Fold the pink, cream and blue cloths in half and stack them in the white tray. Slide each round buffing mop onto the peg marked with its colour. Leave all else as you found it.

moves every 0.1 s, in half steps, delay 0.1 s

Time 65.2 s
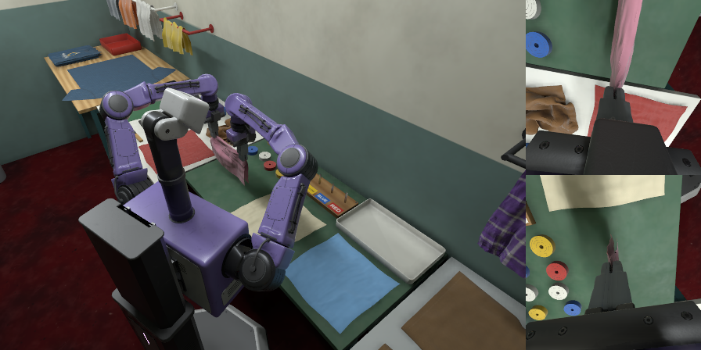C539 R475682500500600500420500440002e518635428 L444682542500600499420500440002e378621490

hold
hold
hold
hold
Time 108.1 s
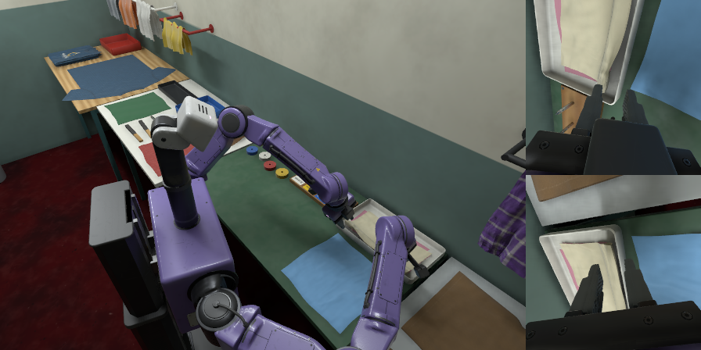C539 R591703396533591524426541446031e535670310 L560703438533591524426541446030e476622466

R441480456482500522500 L440480454482500522500
R438486455482500522507 L438486455482500522507
R438494453483500524500 L438494455484500522500e496500517
R438502453483500524500 L436500455485500524500
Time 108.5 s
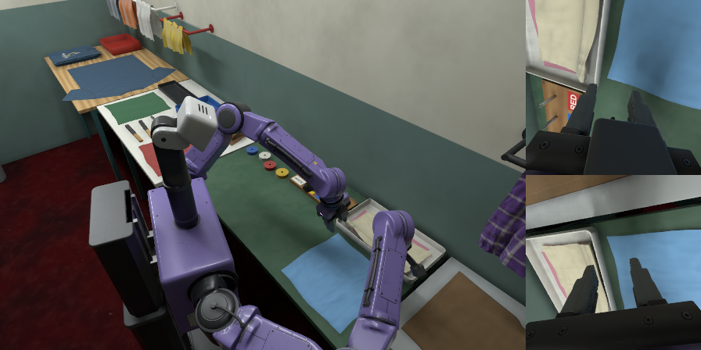C539 R582699389523596516422528444044e533666308 L551699431522596516422527443044e474620468

R438510453485500524500 L438508455485500524500
R438516455485500524500 L440516454482500522500
R443524458484500522500 L443524458484500522500
R447532462484500522503e490506483 L447532462484500520500
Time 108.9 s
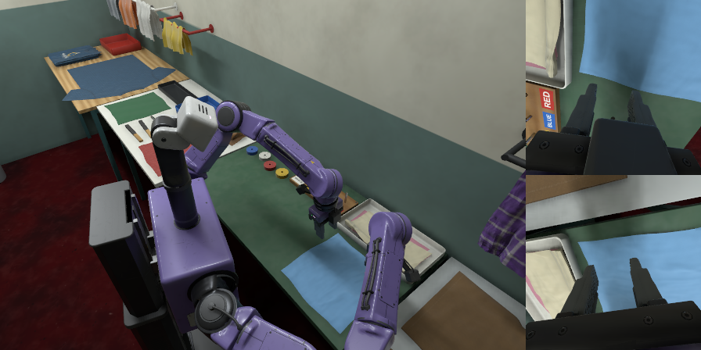C539 R573700382511599508420514442044e530664305 L542700424511599508420513442044e474621470

R456536467486498518500 L456536469488500517500
R465538474 L465538474
R474536481495500507500 L474534481495500507500
R482532486 L480530486
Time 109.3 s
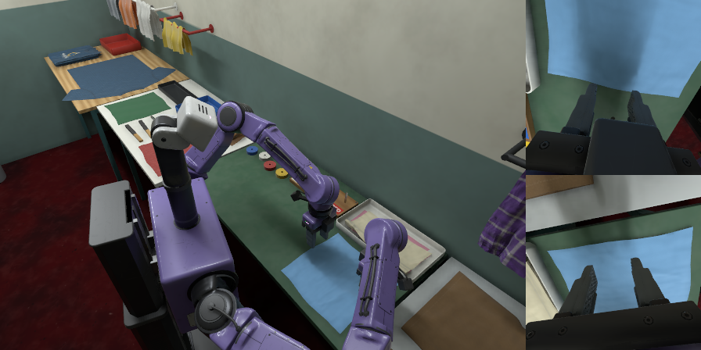C539 R566705377502600501419502441047e529665302 L535705419501600501419502441044e475622471

R487524491 L487522491
R494516497 L494518497
L498510498
R498504500
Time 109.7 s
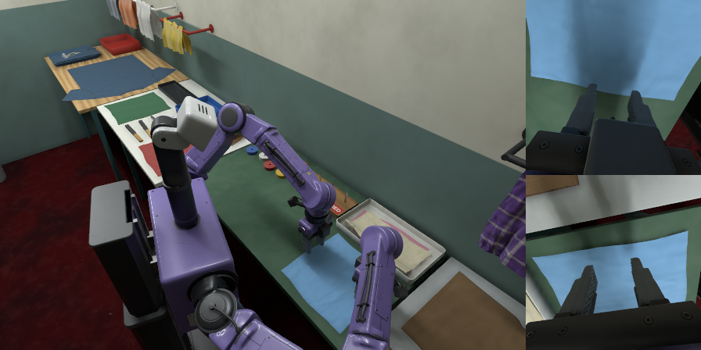C539 R563709375500600500419500441047e528666300 L532709417500600500419500441044e476623471

hold
hold
hold
R504498504 L504498504
R511496507500498502500 L509494507
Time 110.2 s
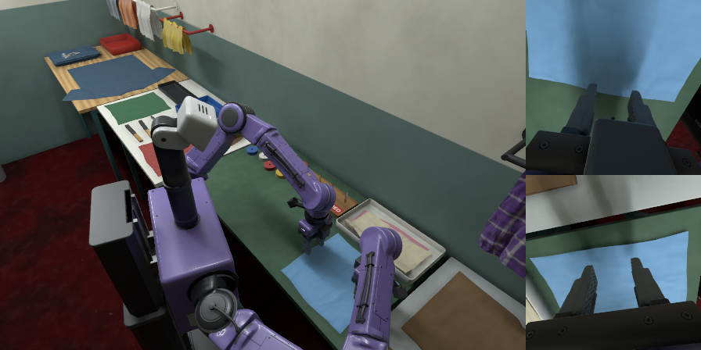C539 R563710375500600500419500441047e528666300 L532710417500600500419500441044e476623471

R520492516 L520490516500498502500
R531486523500498502495 L531486525500498502497
R546482535500500500500 L546480535
R559478544500500500496e535490558 L559478544
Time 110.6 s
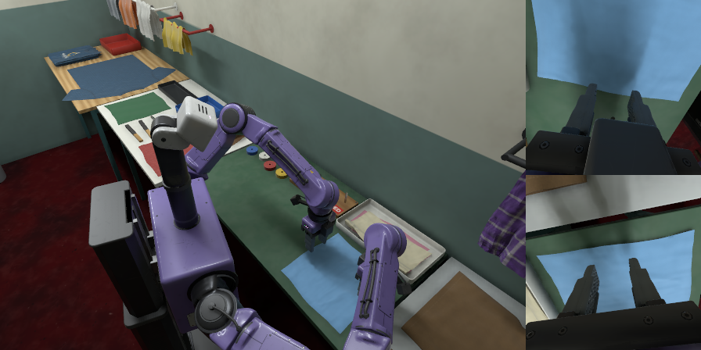C539 R566708377499600500420499440042e529666302 L535708419499600500420500441041e476623471

R573476554e538490570 L572476552500500498497
R579476559e542492584 L579478559
R586482563 L586482563
R588486564 L586486565
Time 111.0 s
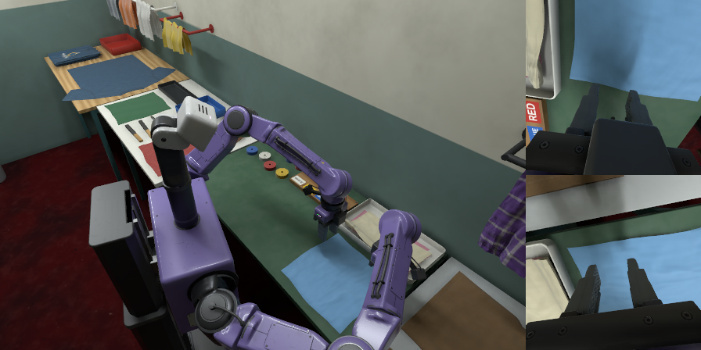C539 R577705385499600500420499440038e535664312 L546705427500600500420500441038e479626473

R588494564 L586492563e539548504
R584500563 L583500561e540552501
R577508558 L575510558
R568516551 L568518551
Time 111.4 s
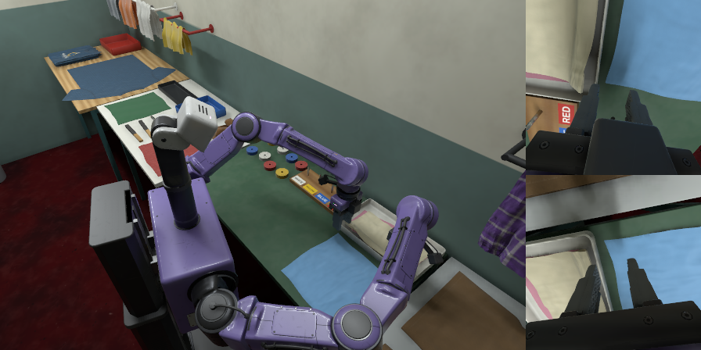C539 R590704395499600500420499441038e540663327 L559704437500600500419499441038e484633474

R557524540 L555524542
R546530533 L544528531
R533532522 L531530523
R522532516 L520530516
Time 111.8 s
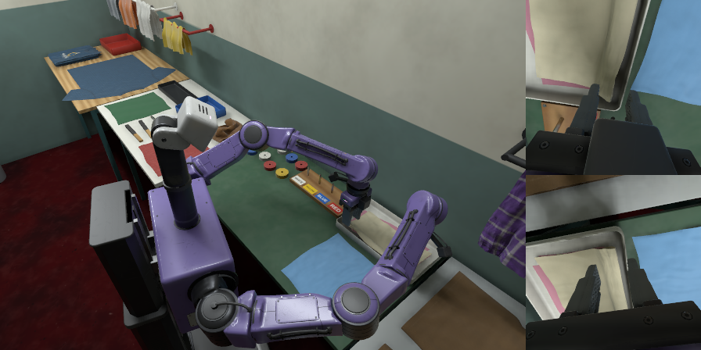C539 R598707401499600500420499440038e542664340 L567707442500600500420500441038e489640473

R513524509 L511526509
R505518506 L506518503500498500500
R502510502
hold
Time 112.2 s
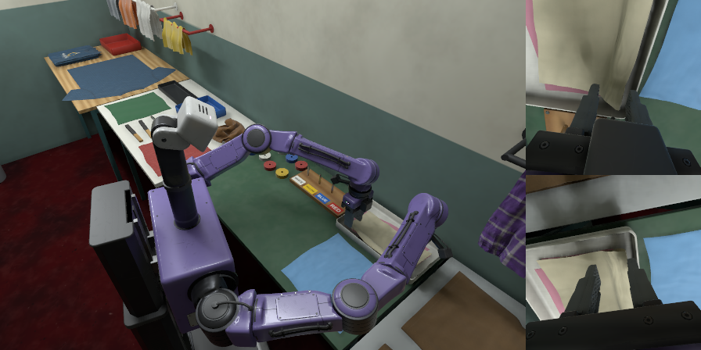C539 R601711403499600500420499441038e542666343 L570711445500600500420500440038e491643473

L500502500
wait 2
R498502500 L500502500
R498506500e502512498 L500506500
R498514498 L500514500
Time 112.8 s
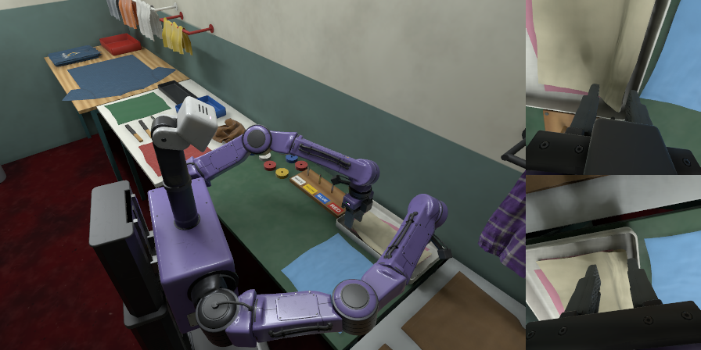C539 R601712403499600500420500441038e543667343 L570712445500600500420500440038e492644473

R498522498 L500520500
R498526496 L500524500
R498526498 L500524502
R498522500 L500522502
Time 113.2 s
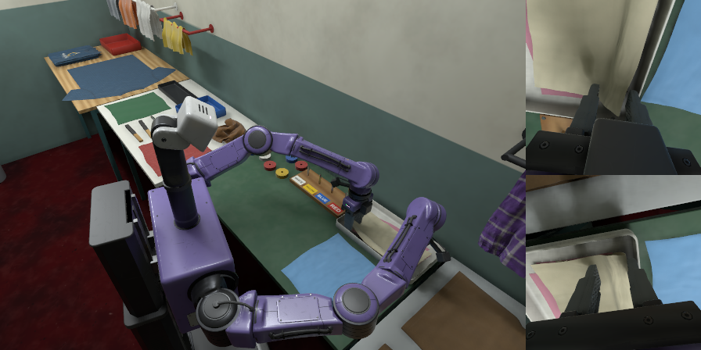C539 R600715402499600500420500441038e543669342 L570714444500600500420500440038e492645473

R498518500 L500518502
R500514500 L500514500
hold
L498506498
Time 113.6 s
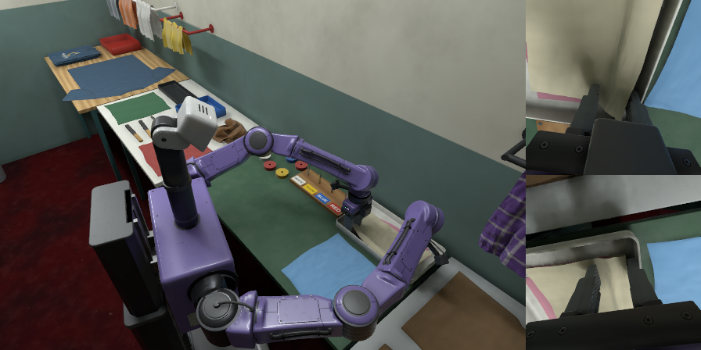C539 R600718402499600500420500441038e543670342 L570717445500600500420500440038e492646473

R500502500
hold
R500500500500498500492 L500500502500500500492
hold
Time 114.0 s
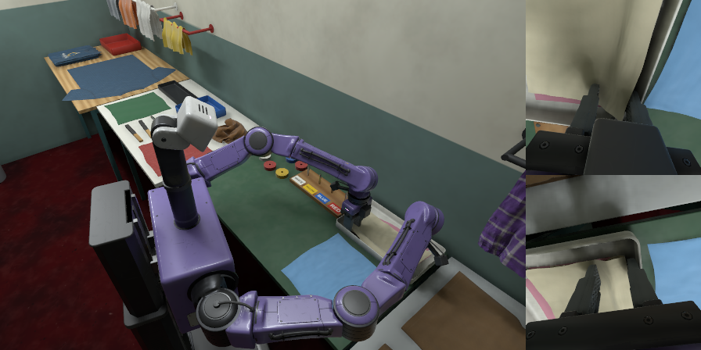C539 R600718402499600500420500441038e543670342 L570718445500600500420500440038e493646473

hold
hold
hold
hold
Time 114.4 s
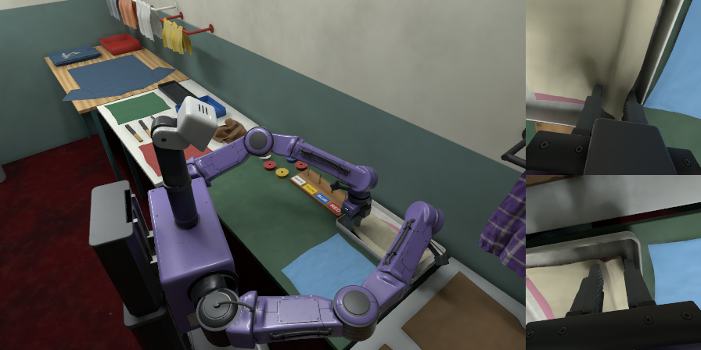C539 R600718402499600500420500440030e543670342 L570718445500600500420500440030e493646473

R498500500500502500493 L500498498500500500494
R498500498
R496502496500500500494 L498500496500500500492
R496500496 L496500496
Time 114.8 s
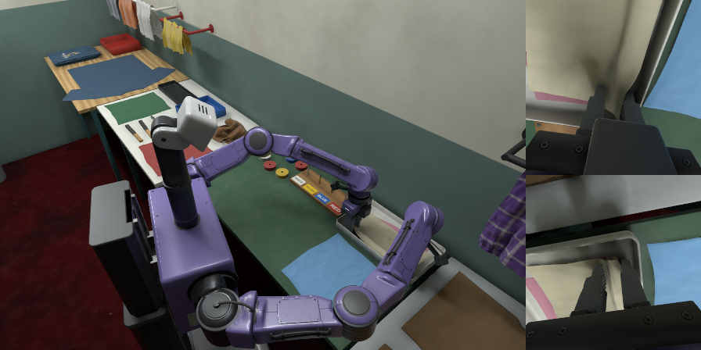C539 R600718402499600500420500440017e543670342 L570718445500600500420500440016e493646473

R494500497500500500494 L494500497500500500495
R494500497 L494500497
R493500495500500500496 L493500495500500500496
R493500495 L493500495
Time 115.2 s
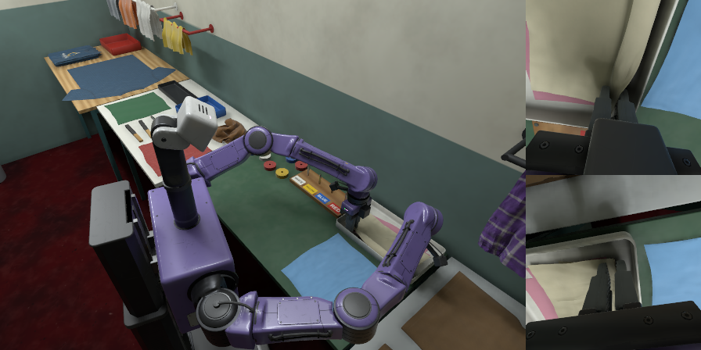C539 R599718402499600500420500440007e543670340 L569718444500600500420500440006e492645473

R493502495 L493500495
hold
R496502496 L496500498
hold
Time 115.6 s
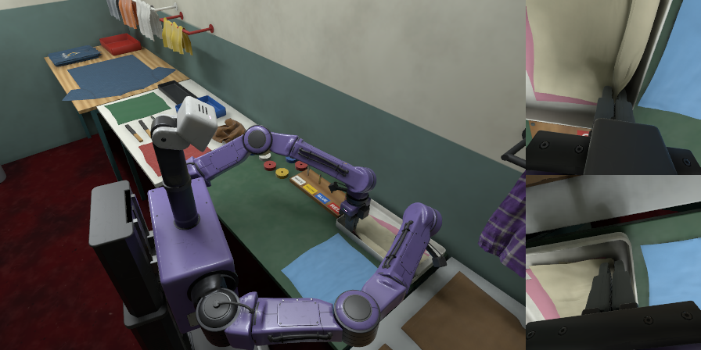C539 R598718401500600500420500440007e543670339 L568718443500600500420500440006e492644473

hold
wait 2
R500498500500502500500 L500498500500502500500
R502494500500504500500 L500496500500504500500
R502488502 L502488502
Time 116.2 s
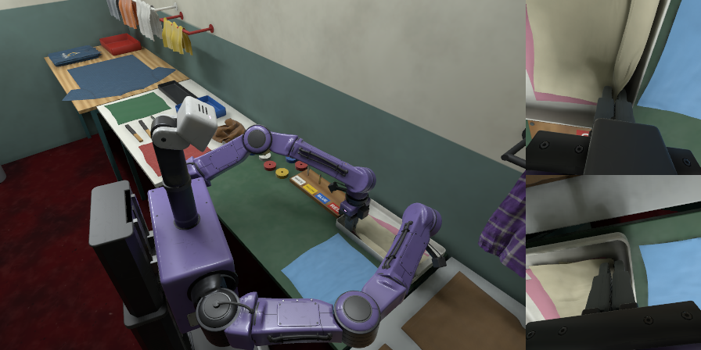C539 R598718401500600500420500440006e543670338 L568718443500600500420500440006e492644473

R504482504 L504482502
R507474505500500500495 L507474505
R509466507 L509468507
R515458510 L513460511
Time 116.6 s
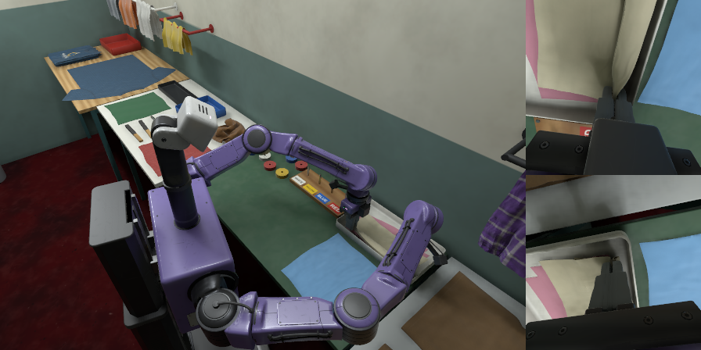C539 R599715401499600500419500441002e543669339 L568715444500600500419500441006e492644473

R518454514502500498500 L517454512502500498500
R524448517505500491500e499486524 L524448517507500491500
R527444521510500483500 L528444519512500485500
R531442523516500478500 L531442523516500478500
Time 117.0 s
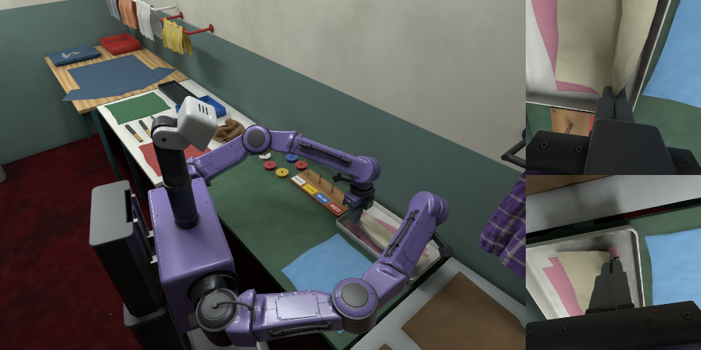C539 R602708404501600501419502441002e542666343 L571708446502600501419502441006e491643472

R533444524517500474500 L533442524517500476495e485474496
R535444526519500474500 L535444526517500474500
R537446528519500474500 L537446528517500474500
R540448530519500474500 L540448530519498474500
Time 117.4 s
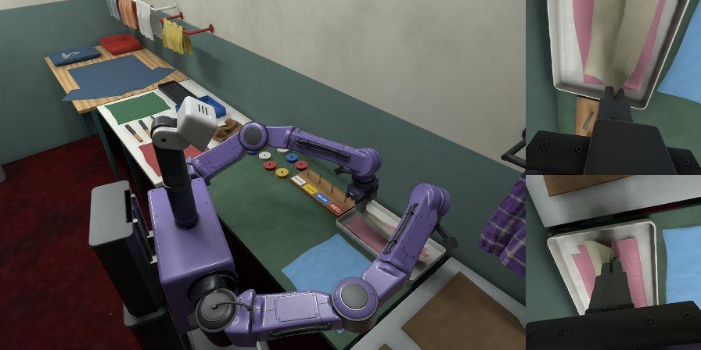C539 R607700407514599510420517442002e542664343 L576700449514599510420517442002e489639471

R542450529519500474500 L540450530519500474500
R542452531519500474500 L542454529519500476500
R544456531517500476500 L544456529517500476500
R544462531517500476500 L542462531517500476500
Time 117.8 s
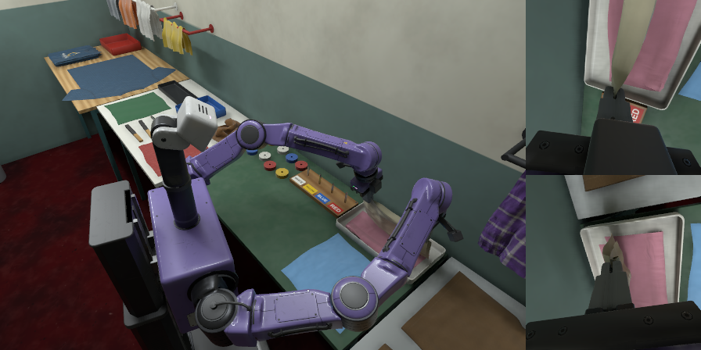C539 R613692412527594520424533445002e542662343 L582692454527594520424533445002e488636469

R542466531516498478500e502504514 L542466531516500478500
R540474530514500480500 L538474530514500480500
R537480526512500483500 L535478526512500485500
R533488524 L533488522509500489500
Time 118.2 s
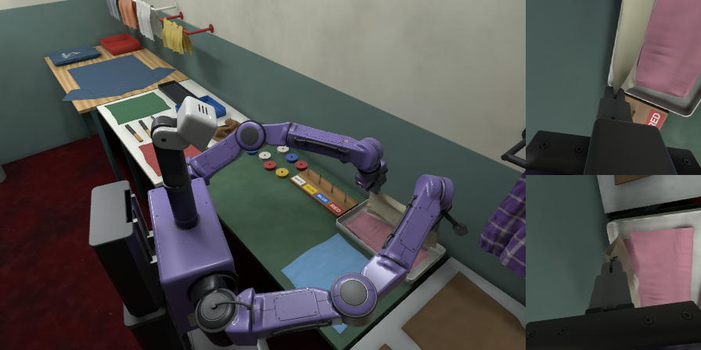C539 R619688416536590526428544447002e542662345 L588687458536590526428544447002e488636467

R529494521 L529494521
R522498518 L524498517
R518500516 L520500516
R513502511 L513500511
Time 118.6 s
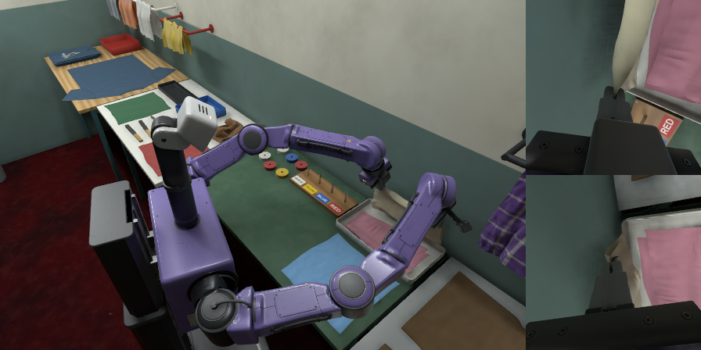C539 R623686419540587529430549449002e542662349 L592686461540587530430550449002e489638466

R509502507 L509502507
hold
R502500502
hold
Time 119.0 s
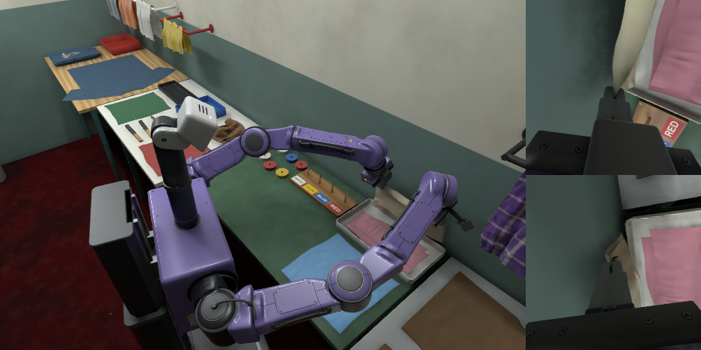C539 R625687421540587529430550449002e541662352 L594686463540587530430550449002e491640465

hold
hold
hold
hold
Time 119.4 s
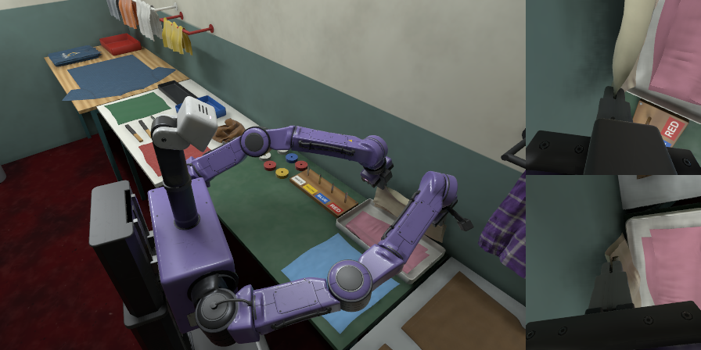C539 R625686421540587529430550449002e541662353 L594686463540587530430550449002e491640465

hold
hold
R498500498 L498500498
R496502496 L496502496
R491506493 L491506493
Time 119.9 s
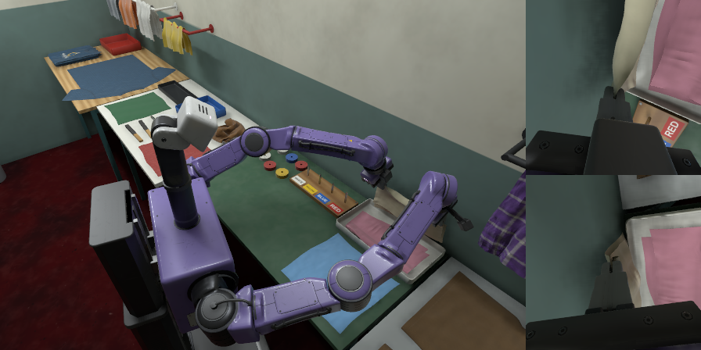C539 R625686421540587529430550449002e541662353 L594686463540587530430550449002e491640465

R487510489 L487510489
R483518488 L483518488
R480524486 L480524486
R480532486 L480530486
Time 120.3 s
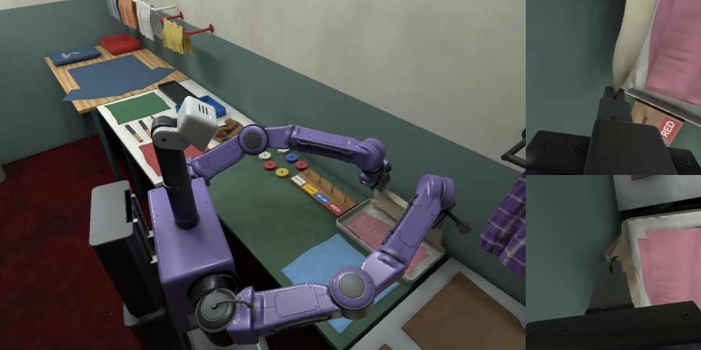C539 R624688419540587529430550449002e542662349 L593688461540587530430550449002e489638466

R480534486 L480534486
R482536486e504524461 L480536486e493490511
R482536486 L481538488
R480536486 L480536486
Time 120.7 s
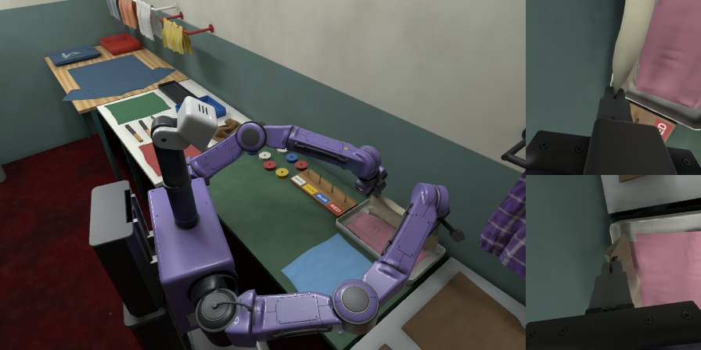C539 R620693417540587529430550449002e542665342 L590693459540587530430550449002e488636467

R480534486 L480536486
R481530488 L482530486
R483526488 L483524490
R487518491 L487518491
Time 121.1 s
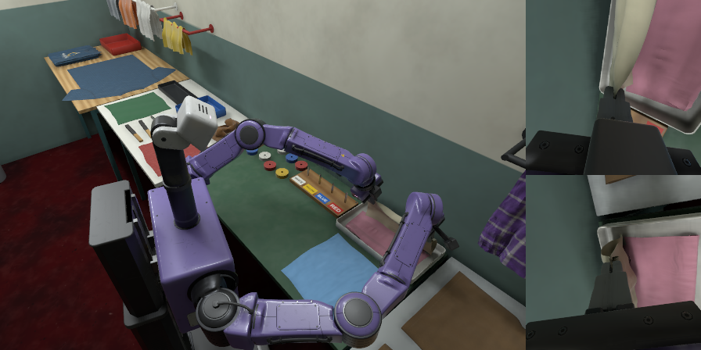C539 R617698415540587529430550449002e542668337 L587698457540587530430550449002e487634468

R491514495 L491512495
R496506496 L496506496
L498502498
hold
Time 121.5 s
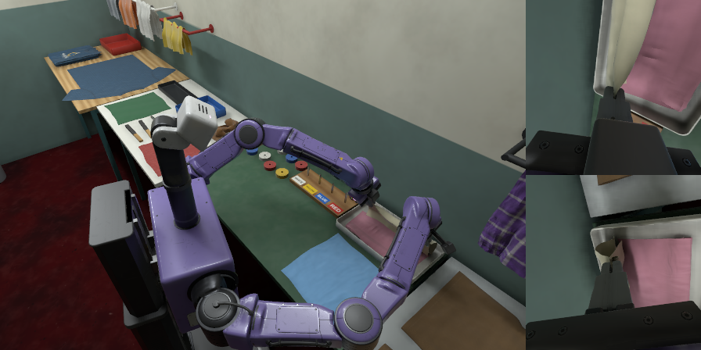C539 R616701414540587529430550449002e542669334 L586700456540587530430550449002e486634467

hold
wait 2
R500496500 L500496500
R502492502 L502490502
R504482504 L504480504
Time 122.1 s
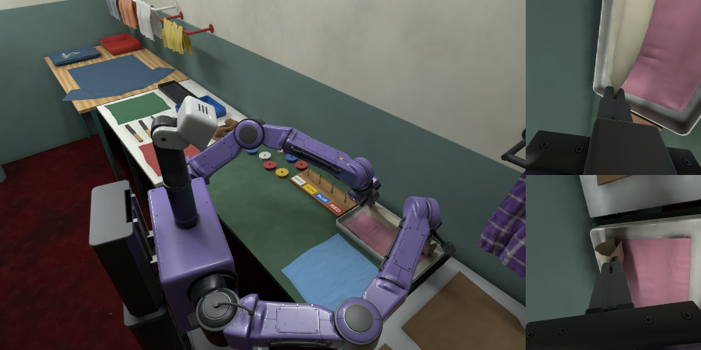C539 R616701414540587529430550449002e542669334 L585700456540587530430550449002e486634467

R507470507 L507472507
R513458511 L513460511
R520450514 L518452514
R524448519 L524446517
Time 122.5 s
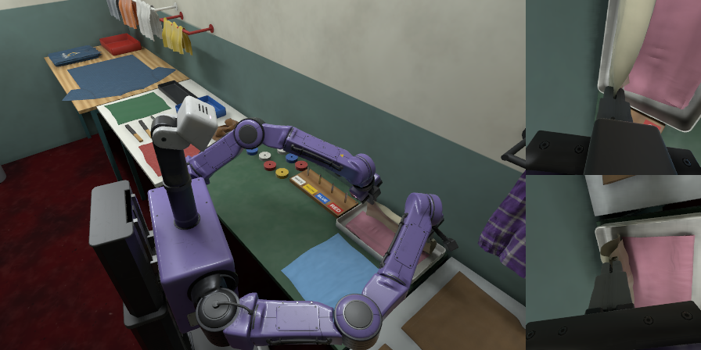C539 R617697415540587529430550449002e542667336 L586697457540587530430550449002e486634467

R529446521 L529448521
R531450523 L531452523
R533456524 L533458524
R533466524 L533466524
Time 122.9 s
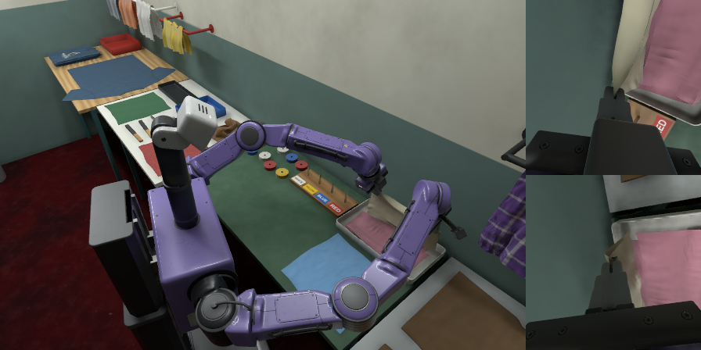C539 R621689418540587529430549449002e542663344 L590689460540587530430549449002e488636467

R531478525 L533478522
R529490521 L529490521
R522498518 L522500518
R515502510 L515504512
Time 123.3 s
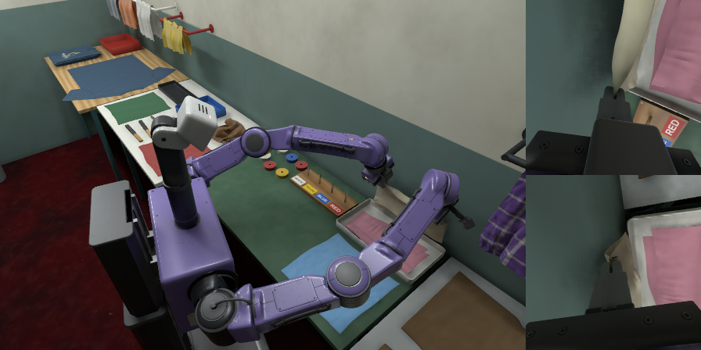C539 R626685421540587529430549449002e540660356 L595685463540587529430549449002e491641465

R509504507 L511504509
hold
R502502502
hold
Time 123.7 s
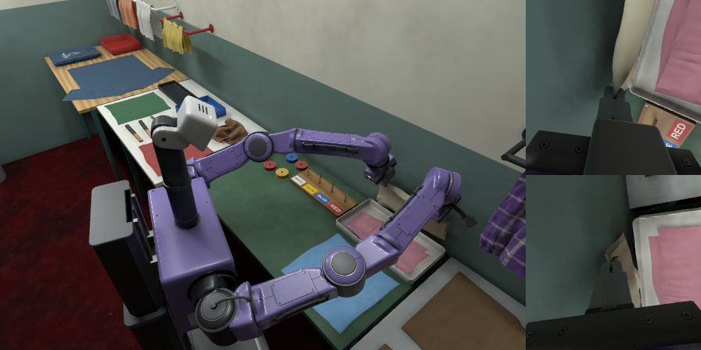C539 R628685423540587529430550449002e539660361 L597685465540587530430550449002e493644464

hold
hold
R500500500
hold
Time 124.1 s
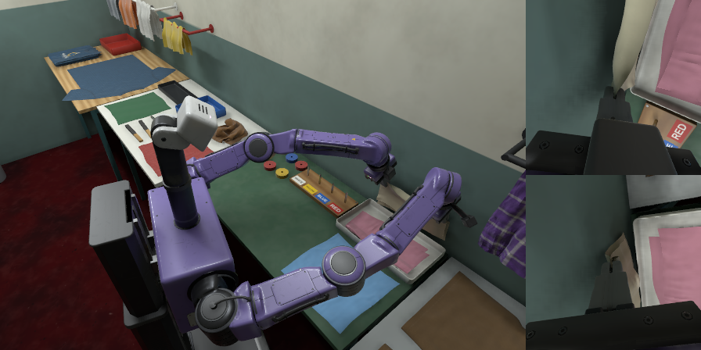C539 R628686423540587529430550449002e539660361 L597685465540587530430550449002e493644464

hold
hold
R500502500 L498504500
R498508500 L498508498
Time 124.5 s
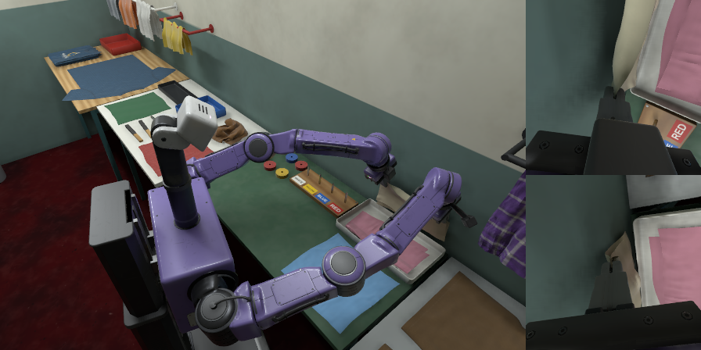C539 R628686423540587529430550449002e539660361 L597685465540587530430550449002e493644464

R496516496500498500500 L494514497500498500500
R493522495e509522469 L489522493
R487530489500496500500 L482528486500496500500
R482534486500494500500 L474534481500494500500
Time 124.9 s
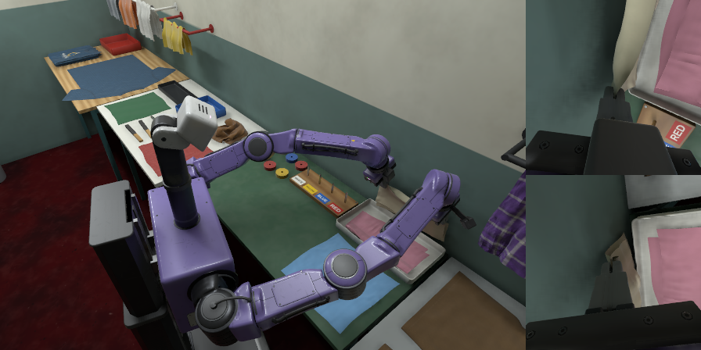C539 R628688423540587529430550448002e540661359 L597687465540587530430550449002e493643464

R476536483500492500500 L465536474500492500500
R471534479502490500500 L456534469500490500500
R467534478500490502500 L454534467500490500500e478466502
R467534476500490502500 L454534467500490500500
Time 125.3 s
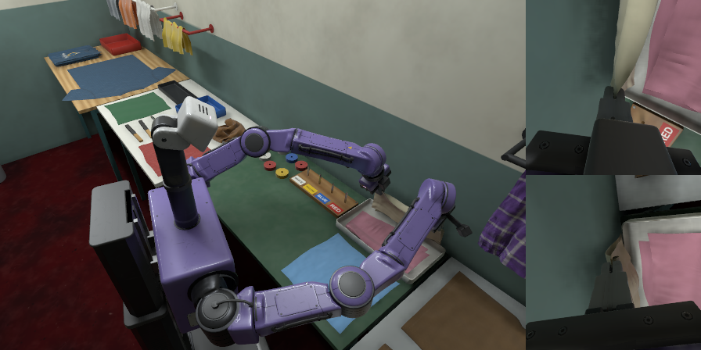C539 R625693420539587531432550446002e542665349 L592693461539587531432550446002e490639465

R465536478500492502500 L456536469
R465538478500494500500 L458538471500494500500
R465538476 L461538472
R465538476500496500500 L461538472
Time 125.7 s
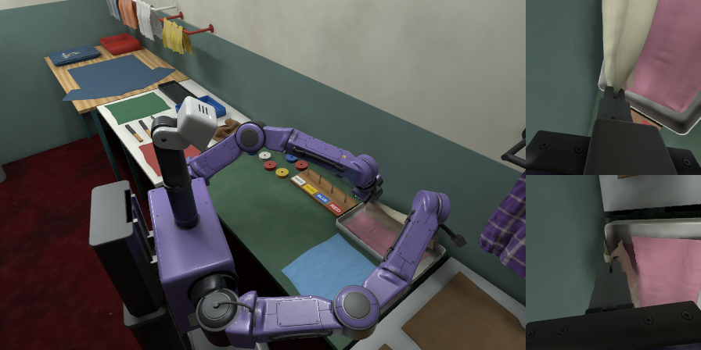C539 R620698417538587532434550443002e543668340 L586698456538586533435550444002e487634465

R465538474 L461538472498498500500
R465540476e495524452 L463538472
R465540476 L463538474500498500500
R465538476500498500500 L463538474500498502500
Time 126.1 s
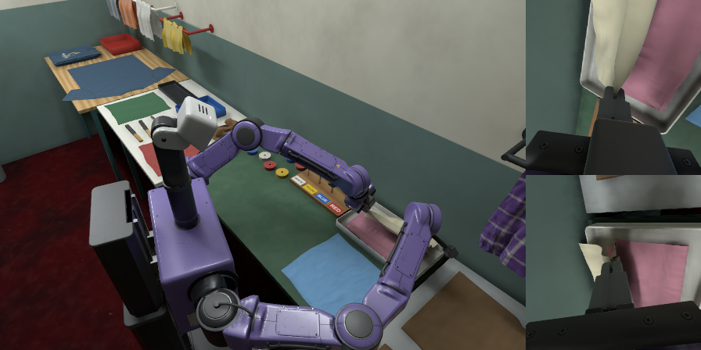C539 R615704413537587533435550442002e542671331 L580704452538587533435550443002e485631463

R467538476 L465538476
R469536477 L467538476
R471534479 L469534479
R474532483 L474530481e497496492
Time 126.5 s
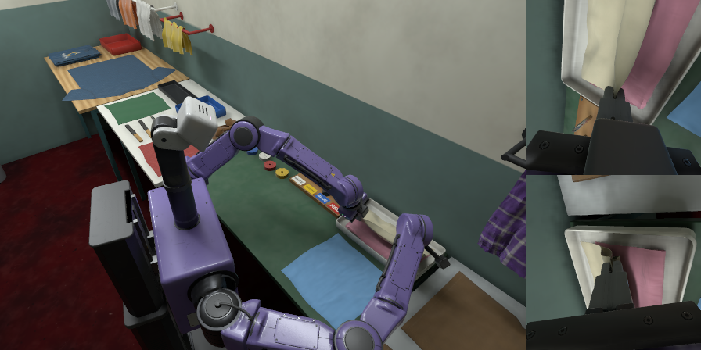C539 R610710409537587533436550442002e540674324 L575710448537587534436550442002e484630461

R478524486 L478524484
R485520488 L483520488
R489514491 L487514491
R493510493 L491510495
